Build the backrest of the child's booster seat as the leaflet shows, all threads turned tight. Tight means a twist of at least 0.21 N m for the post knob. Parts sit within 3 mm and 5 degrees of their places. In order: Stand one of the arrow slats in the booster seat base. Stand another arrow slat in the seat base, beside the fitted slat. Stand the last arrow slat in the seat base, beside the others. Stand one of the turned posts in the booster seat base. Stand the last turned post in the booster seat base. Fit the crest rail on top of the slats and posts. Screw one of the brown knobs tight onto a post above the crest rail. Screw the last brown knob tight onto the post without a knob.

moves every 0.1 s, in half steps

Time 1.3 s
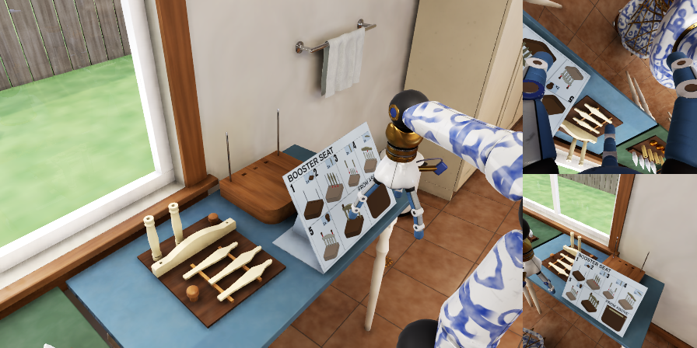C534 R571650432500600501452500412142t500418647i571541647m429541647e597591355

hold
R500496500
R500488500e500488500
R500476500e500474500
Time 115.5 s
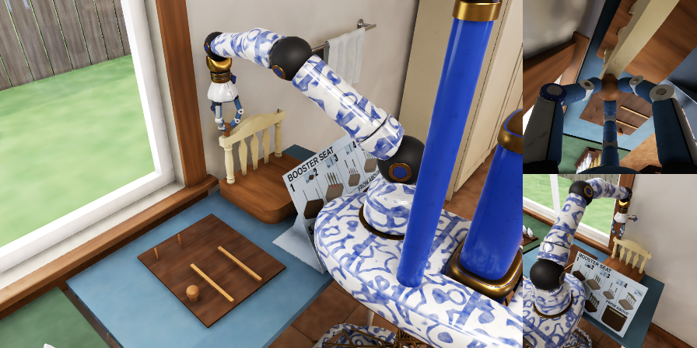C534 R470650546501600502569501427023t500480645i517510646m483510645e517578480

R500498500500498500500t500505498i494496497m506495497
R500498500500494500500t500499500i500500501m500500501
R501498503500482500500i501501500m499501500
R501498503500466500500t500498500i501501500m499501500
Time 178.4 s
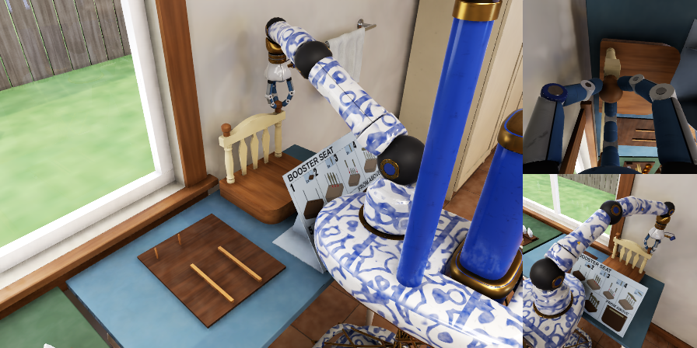C534 R513651589500600501531501405024t500482645i518509646m482512646e533589509

R502496501500502500500
Rt500507497i485492493m516488491
hold
Rt500506498i489494495m512491494
R499496502500496500500t500502499i496498498m504497498
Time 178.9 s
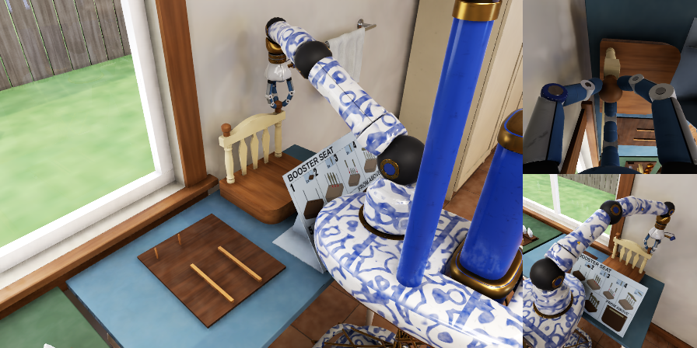C534 R513651589500600501530501405024t500481645i518509646m482512646e533589509

R499498502500492500500t500500499i500501500m500501500
R500498500500480500500t500499500i501501500m499501500
R500498500500466500500t500498500i502500500m499501500e498500499
R502500501500446500500t500497500i502500499m498501499
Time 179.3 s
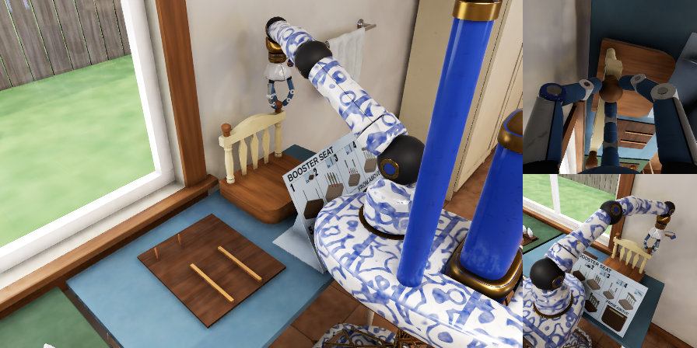C534 R513650589500600502548501413029t500480645i520510647m479513647e533589509

R500502500498426499500
R501500498498410499500
R501500498501398498500t500499500i502502500
R502498501501392498500t500498501m499500501
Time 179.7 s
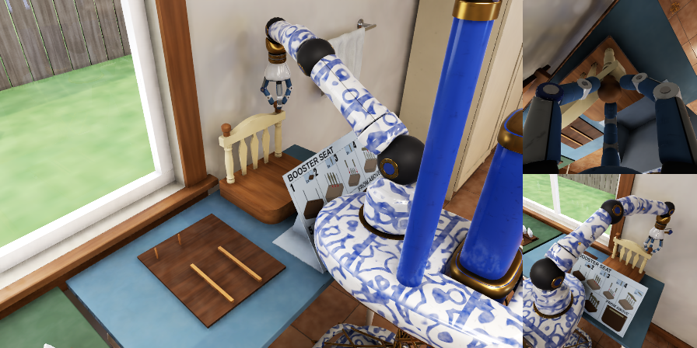C534 R513651589500600502594500466032t500477645i522511646m478514646e535588509

R502498501498392499500t500497502m499499501
R500500500498392499500i501502501
R500500500498392499500t500498501
R500500500498392499500
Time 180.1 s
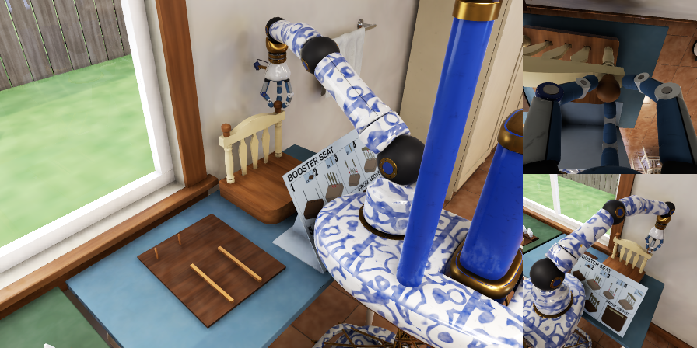C534 R513651589500600501589500546036t500474647i523513647m477513647e538587511

R500500500500392500500
R500500500500392500500
R501500498498392499500
R500500500498392499500
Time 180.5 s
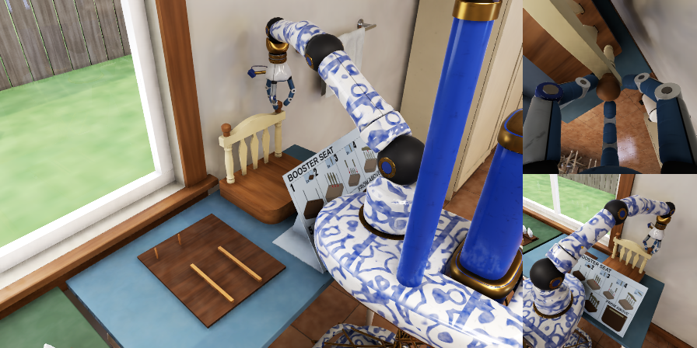C534 R513651589500600501526499596036t500474647i523513647m477513647e540586512

R498500499500392500500
R500498500500392500500
R500498500499390497500e503502503
R500500500499392497500
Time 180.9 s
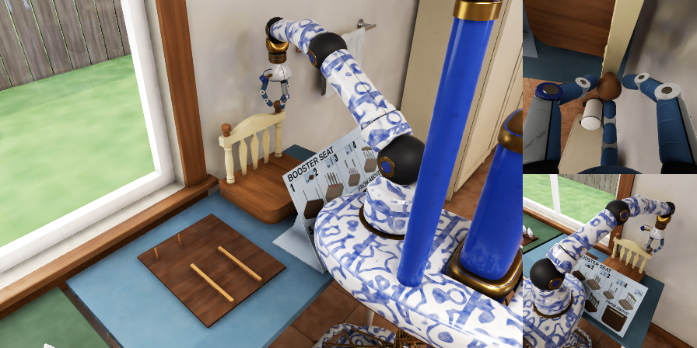C534 R513651589500600501446499584036t500474647i523513647m477513647e542585512

R499500497498392499500
R503500499498392499500
R502500501500392500500
R500500500500392500500
